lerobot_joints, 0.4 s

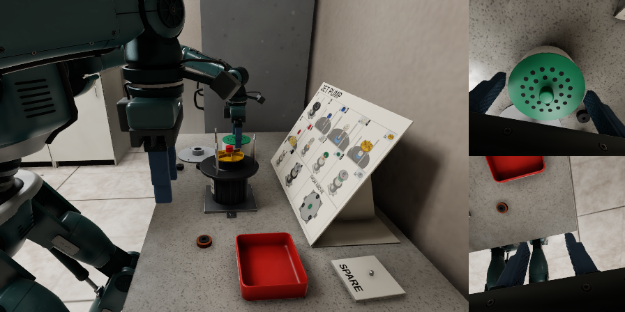R joints 114 62 -98 116 -74 96 -128, 393 -266 217, 0 1 -100, 1 -100 -1, 50. L joints 100 48 -115 80 100 -74 30, 532 327 63, 0 0 -100, 1 -100 0, 110. Torso joints 328. Base. Camera 462 -614 404, 6 92 -40, 100 -6 0
{"right_j1.pos": 113.6, "right_j2.pos": 62.4, "right_j3.pos": -98.4, "right_j4.pos": 115.6, "right_j5.pos": -74.5, "right_j6.pos": 96.3, "right_j7.pos": -127.6, "right_grip.pos": 45, "left_j1.pos": 99.7, "left_j2.pos": 48.3, "left_j3.pos": -115.1, "left_j4.pos": 79.8, "left_j5.pos": 99.7, "left_j6.pos": -73.8, "left_j7.pos": 29.6, "left_grip.pos": 100, "t1.pos": 327.8, "forward.pos": 0.0, "left.pos": 0.0, "turn_left.pos": 0.0}

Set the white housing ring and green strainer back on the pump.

{"right_j1.pos": 113.6, "right_j2.pos": 62.5, "right_j3.pos": -98.4, "right_j4.pos": 115.6, "right_j5.pos": -74.5, "right_j6.pos": 96.2, "right_j7.pos": -127.6, "right_grip.pos": 45, "left_j1.pos": 96.9, "left_j2.pos": 47.8, "left_j3.pos": -115.1, "left_j4.pos": 79.0, "left_j5.pos": 98.5, "left_j6.pos": -71.2, "left_j7.pos": 29.6, "left_grip.pos": 100, "t1.pos": 327.8, "forward.pos": 0.1, "left.pos": 0.0, "turn_left.pos": 0.0}
